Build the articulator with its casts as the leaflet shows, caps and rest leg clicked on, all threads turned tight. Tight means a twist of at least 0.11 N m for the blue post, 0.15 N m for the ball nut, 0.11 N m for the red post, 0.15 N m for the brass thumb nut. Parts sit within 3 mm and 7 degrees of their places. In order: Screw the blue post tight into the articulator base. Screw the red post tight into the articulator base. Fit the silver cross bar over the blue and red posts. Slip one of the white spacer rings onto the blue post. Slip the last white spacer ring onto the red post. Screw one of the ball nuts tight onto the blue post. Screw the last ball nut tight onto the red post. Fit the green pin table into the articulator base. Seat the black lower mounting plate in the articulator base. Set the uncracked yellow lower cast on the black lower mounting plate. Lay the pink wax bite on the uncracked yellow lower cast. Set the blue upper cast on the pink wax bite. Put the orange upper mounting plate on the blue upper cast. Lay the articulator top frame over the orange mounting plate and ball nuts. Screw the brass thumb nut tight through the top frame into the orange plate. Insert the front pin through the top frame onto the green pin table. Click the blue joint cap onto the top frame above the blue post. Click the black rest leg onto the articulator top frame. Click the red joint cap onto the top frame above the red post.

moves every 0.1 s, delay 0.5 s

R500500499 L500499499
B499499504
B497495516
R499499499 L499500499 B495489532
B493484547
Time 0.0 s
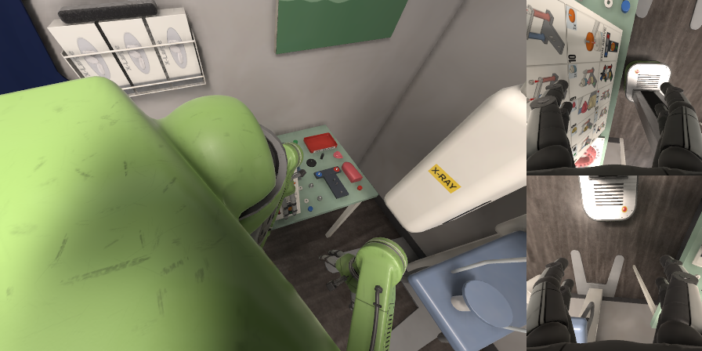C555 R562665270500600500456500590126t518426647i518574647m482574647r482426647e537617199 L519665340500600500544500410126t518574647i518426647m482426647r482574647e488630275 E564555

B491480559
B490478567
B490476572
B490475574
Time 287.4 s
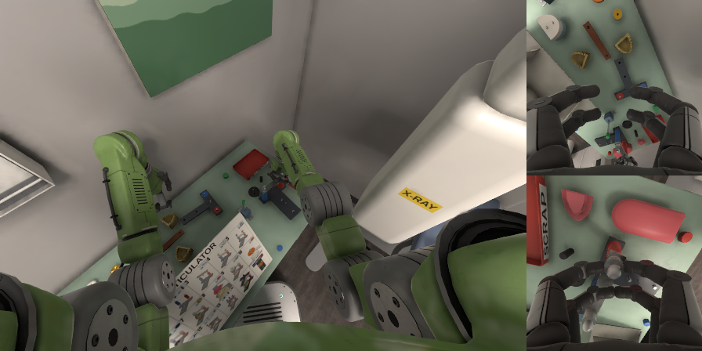C556 R522685372500600500586500449017t519483631i518517630m482507626r482493626e538600300 L417645327500600500473500596037t518526630i518474631m482474630r482526630e444604257 E493556

hold
R501499499500499501500t500507496i500490495
R501499499499497501500t500502499i500496499m500499500r500501500
R501499499499496500500t500499500i500501500m500501500r500499500
R502500499500492500500t500499500
R504500498501474500500t500498500i500501500m500502500r500498500
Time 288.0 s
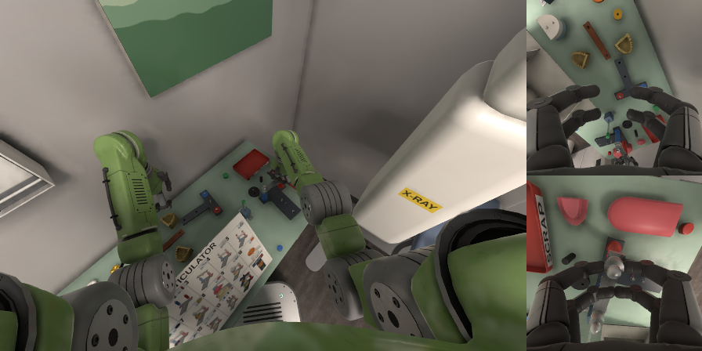C556 R522685372500600500585500447017t519483631i518517630m482507626r482493626e538600300 L417645327500600501473500596037t518526630i518474631m482474630r482526630e444604257 E493556

R507499497500455500500t500498500i500502500m500503500r500497500
R509499498500445500500t500495499i500505499m500508501r500492501
R509499500500443500500t500494500i500507499m500511503r500489503
R509500501500442500500t500497500i500504500m500511504r500489504
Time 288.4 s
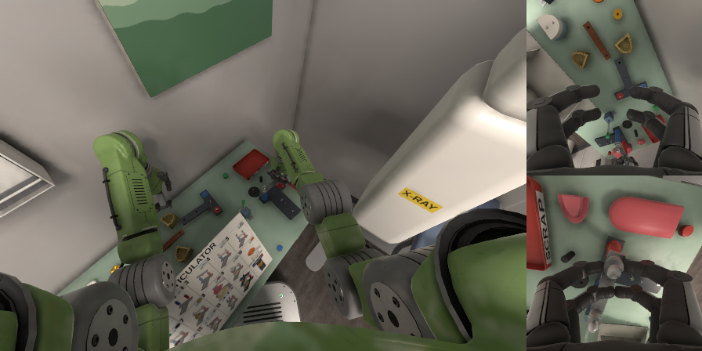C556 R523685372500600500588500453021t519482631i518519631m482508626r482493626e538600300 L417645327500600501473500596037t518526630i518474631m482474630r482526630e444604257 E493556

R508500503500442500500i500500501
R507500505500442501500t499501500i500498500m500504502r500496502
R506499506500442501500m500502501r500498501
R504498507500442500500t500501500
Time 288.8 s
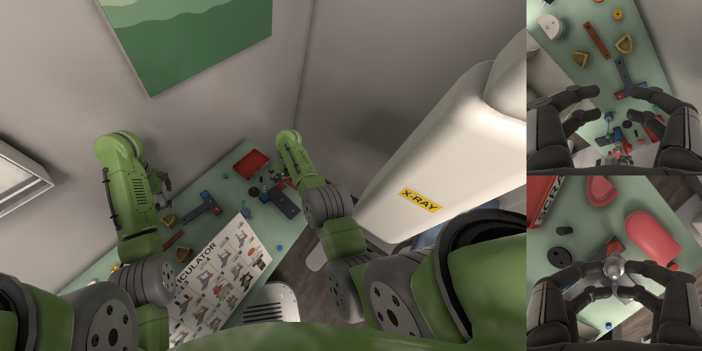C556 R526685372500600500597500523030t519477631i518523630m482514627r482486627e540603298 L417645327500600501473500596037t518526630i518474631m482474630r482526630e444604257 E493556

R502499507500443500500t500501500m500501500r500499500
R500499507501442500500
R499499507501442500500
R497499507500442500500
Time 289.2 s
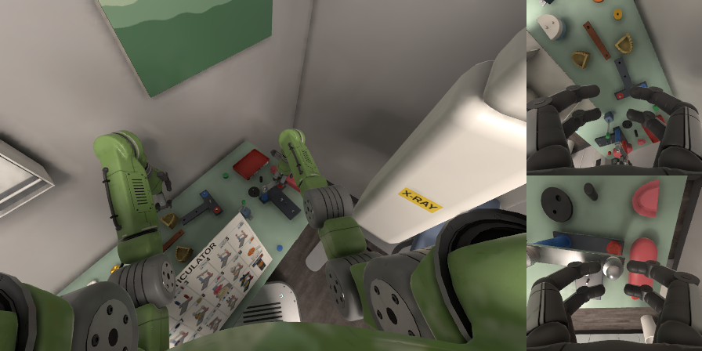C556 R529685374499600500548501588031t518476631i518523631m482522630r482478630e541605300 L417645327500600501473500596037t518526630i518474631m482474630r482526630e444604257 E493556

R496499507500443500500
R494500505500443500500
R493500503500442501500
R492499501500442501500
